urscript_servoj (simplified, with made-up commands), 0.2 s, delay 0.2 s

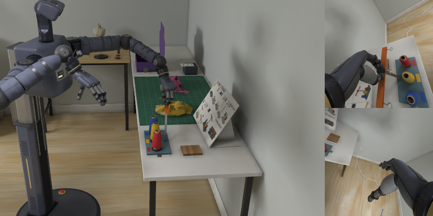R joints 86 78 -54 127 -99 91 -134, 439 -321 1248, 0 0 -100, 100 0 0, 96, tips 15 -12 123, 21 106 124, 4 106 125, -13 107 122, -28 104 102. L joints 90 46 -99 82 97 -45 -10, 638 200 1049, -1 1 -100, -72 69 1, 19, tips 15 -31 124, 24 -64 125, 6 -65 125, -10 -42 56, -22 -42 51. Torso joints 796. Base. Camera 1103 -1666 1903, -23 88 -42, 96 26 2
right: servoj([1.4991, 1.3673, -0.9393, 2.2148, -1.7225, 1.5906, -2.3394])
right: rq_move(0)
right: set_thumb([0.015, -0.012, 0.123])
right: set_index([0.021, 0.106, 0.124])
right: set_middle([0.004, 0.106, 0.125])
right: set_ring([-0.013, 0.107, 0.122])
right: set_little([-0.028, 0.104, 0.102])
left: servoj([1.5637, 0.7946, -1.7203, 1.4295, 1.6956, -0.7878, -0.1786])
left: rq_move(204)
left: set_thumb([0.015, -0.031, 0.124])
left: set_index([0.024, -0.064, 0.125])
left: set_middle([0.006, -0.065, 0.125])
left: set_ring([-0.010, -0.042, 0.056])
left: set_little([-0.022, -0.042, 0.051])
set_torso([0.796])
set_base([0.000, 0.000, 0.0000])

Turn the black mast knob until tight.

right: servoj([1.5050, 1.3662, -0.9356, 2.2113, -1.7166, 1.5970, -2.3418])
left: servoj([1.4091, 0.6859, -1.4364, 1.1362, 1.9720, -1.1418, -0.9767])
left: rq_move(244)
left: set_thumb([0.017, -0.057, 0.113])
left: set_index([0.022, -0.050, 0.120])
left: set_middle([0.006, -0.052, 0.120])
left: set_ring([-0.011, -0.042, 0.057])
left: set_little([-0.021, -0.042, 0.051])
set_torso([0.794])
set_base([0.000, 0.000, -0.0002])
